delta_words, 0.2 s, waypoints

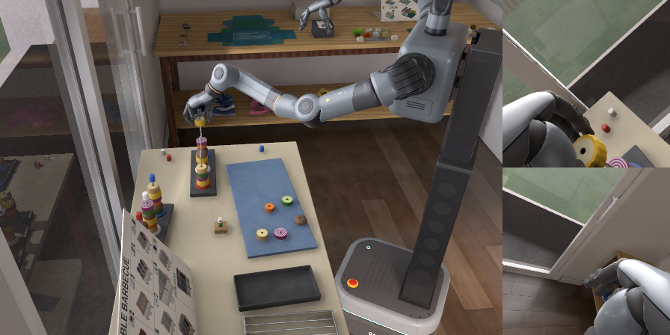R 254 728 1923, 0 100 0, -89 0 46, 96, tips 17 -13 122, 29 106 123, 6 107 125, -18 107 121. L -202 938 1563, 0 100 0, 100 0 -2, 36, tips 16 -20 123, 26 -73 124, 6 -73 124, -13 -42 58. Base. Camera 1121, -1 60 80, 100 1 0

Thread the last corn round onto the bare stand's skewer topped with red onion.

R left 1 L down 1 tipaway 0 open 3t500502500i500498500m500498500r500501501
